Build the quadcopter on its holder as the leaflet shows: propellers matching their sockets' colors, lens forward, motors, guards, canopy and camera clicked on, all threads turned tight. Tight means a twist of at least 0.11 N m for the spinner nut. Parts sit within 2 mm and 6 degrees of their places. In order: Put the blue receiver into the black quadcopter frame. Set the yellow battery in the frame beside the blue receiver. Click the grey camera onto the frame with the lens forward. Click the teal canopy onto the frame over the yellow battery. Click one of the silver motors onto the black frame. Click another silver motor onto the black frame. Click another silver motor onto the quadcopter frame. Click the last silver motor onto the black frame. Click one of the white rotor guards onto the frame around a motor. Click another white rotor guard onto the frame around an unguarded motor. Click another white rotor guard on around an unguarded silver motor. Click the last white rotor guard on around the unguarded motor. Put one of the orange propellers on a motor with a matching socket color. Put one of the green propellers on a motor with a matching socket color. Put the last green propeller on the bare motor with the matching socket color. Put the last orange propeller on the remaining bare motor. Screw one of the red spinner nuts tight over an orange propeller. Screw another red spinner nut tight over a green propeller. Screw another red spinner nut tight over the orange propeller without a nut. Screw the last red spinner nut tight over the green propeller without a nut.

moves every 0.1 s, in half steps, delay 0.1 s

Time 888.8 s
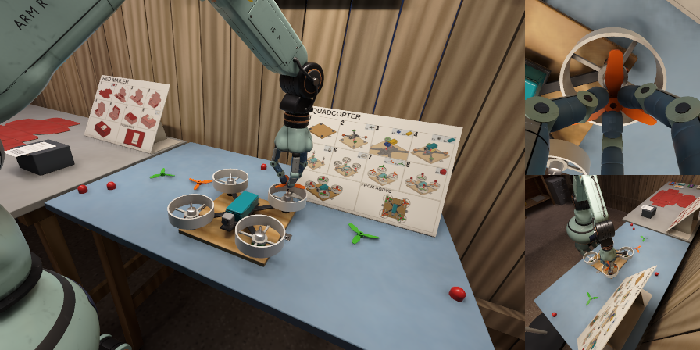C526 R523575393500600500591500458010t500488646i512507646m488507647e461465354

hold
R499506502498496499500
R499510502498494499500
R500510500498496499500
R500506500498498499500
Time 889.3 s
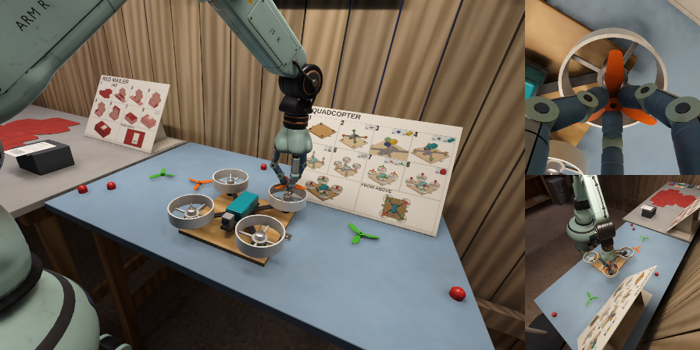C526 R523576393501600499592499460010t500488646i512507646m488507647e461465354

R498508499t500508496i489495494
R498510499
R500514500
R500516500
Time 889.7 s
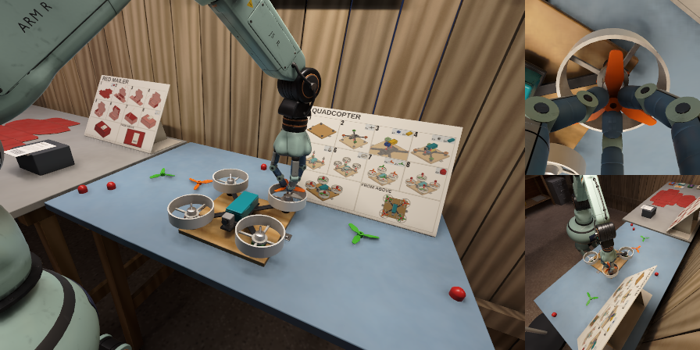C526 R523578393501600498592498461010t500488646i512507646m488507647e462466355

R500516500
R500514500501498498500
R500512500
R500510500500500500500
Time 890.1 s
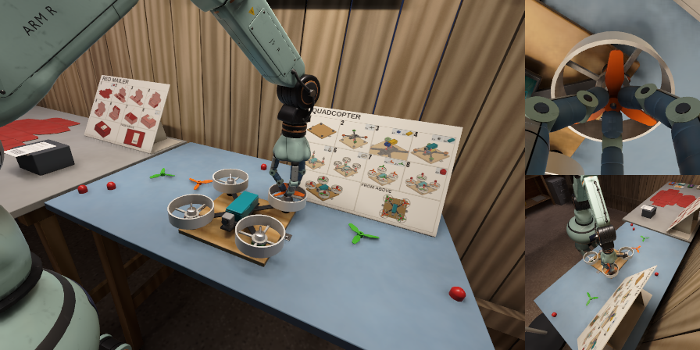C526 R523581393502600499592498461010t500488646i512507646m488507647e463467355

hold
hold
hold
R500502500t500504498i495497497m506496496
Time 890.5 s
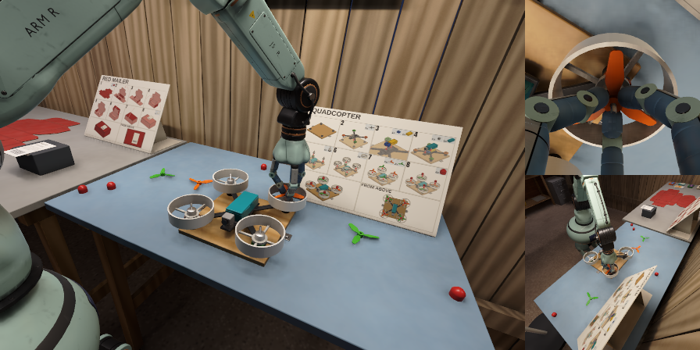C526 R523582393502600499592498461010t500488646i512507646m488507647e463468356

Rt500501500i499500500m501500500
Rt500498500i502501500m498501500
R500496500t500496500i503502500m497502500
R500486500t500491500i507504500m493504500
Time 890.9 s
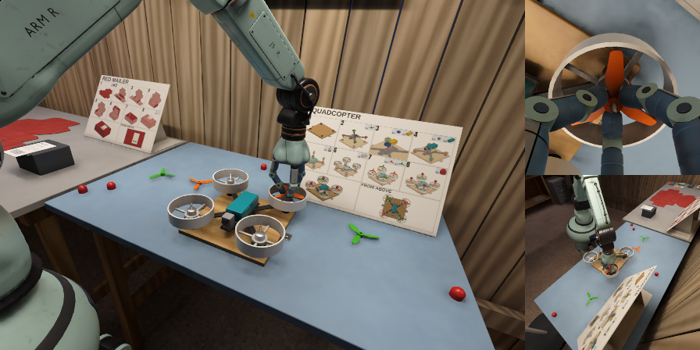C526 R523583393502600499592498461013t500487647i513508647m487507647e463468356

R503472500t500492500m494504500
R511458499t500495500i504502500
R521454496500498500500i501500500m499501500
R545472492500496500500
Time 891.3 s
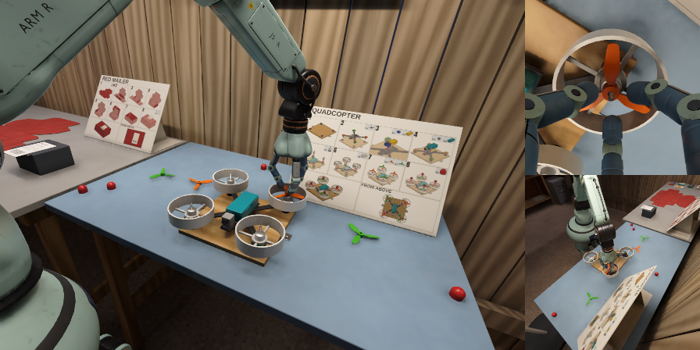C526 R524577393502600499592498461028t500478647i519511647m481511647e462466354

R567498489500494500500
R585520486500492503500
R593532479502490501500
R593536469500490500500
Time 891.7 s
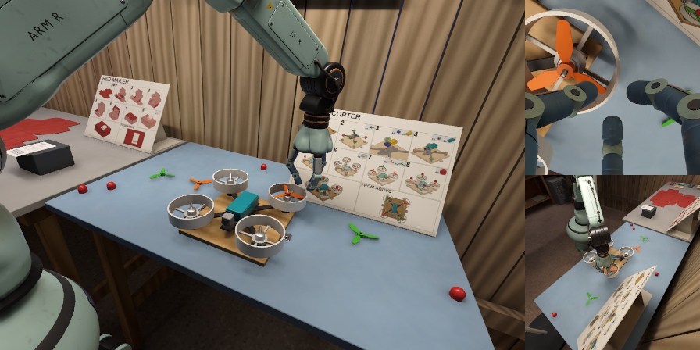C526 R538575391501600499594499466028t500478647i519511647m481511647e470472354

R591536462500490500500
R587538454501492498500
R578538450501492498500
R564538454501492498500
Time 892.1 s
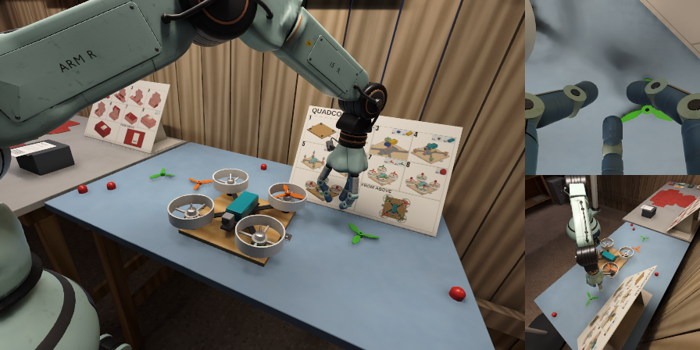C526 R557583383500600500596500473028t500478647i519511647m481511647e483487351

R551536464500492500500
R535534475
R521532483501496498500
R511520493
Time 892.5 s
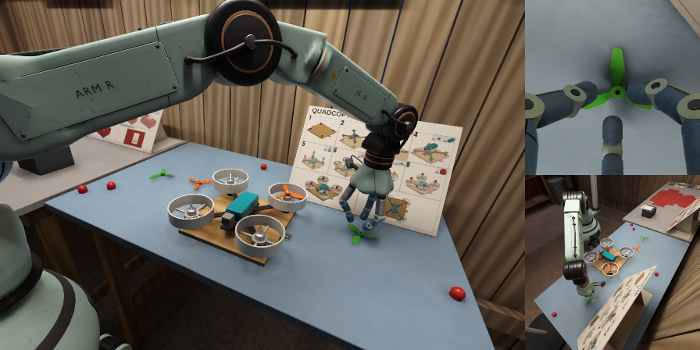C526 R569591375499600500597501478028t500478647i519511647m481511647e492499347

R504508498
R500504500
hold
hold
